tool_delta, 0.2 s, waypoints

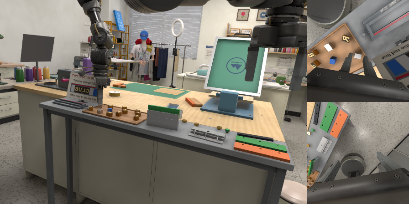R 272 48 486, 0 100 0, 37 0 -93, 110. L -238 257 987, 0 100 0, -34 0 94, 32. Base. Camera 295, 2 24 97, 100 -8 0

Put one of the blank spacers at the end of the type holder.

R500500500 L500500510500499500500 B500500500
